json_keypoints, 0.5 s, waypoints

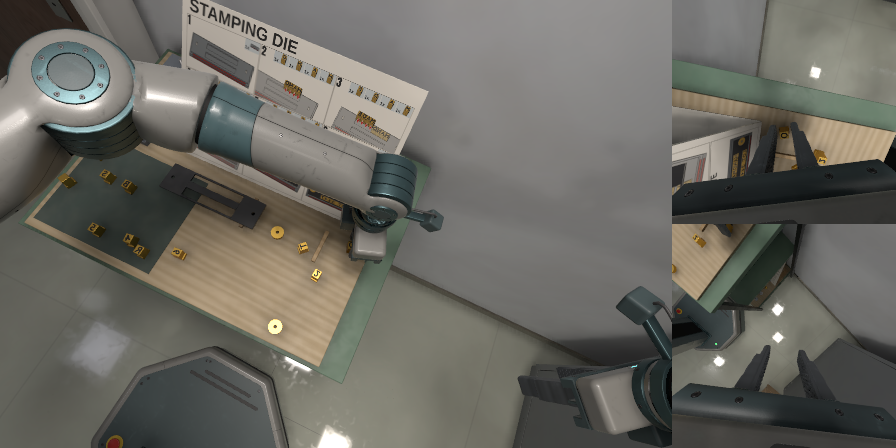R 511 -476 205, 0 1 -100, 61 -79 0, 50. L 610 -157 44, 0 0 -100, -92 -39 0, 26. Base. Camera 381 -155 717, 35 7 -94, 46 -88 10
{"right": {"points": [510.6, -476.5, 325.2, 489.5, -447.9, 205.3, 532.5, -503.2, 205.0]}, "left": {"points": [610.3, -156.9, 164.1, 589.0, -166.2, 44.2, 631.4, -148.5, 44.1]}, "base": [0.0, 0.0, 0.000]}

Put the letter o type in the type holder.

{"right": {"points": [510.5, -476.4, 325.3, 489.3, -447.9, 205.4, 532.3, -503.1, 205.1]}, "left": {"points": [610.6, -157.1, 161.1, 601.2, -161.3, 41.1, 619.6, -153.5, 41.1]}}
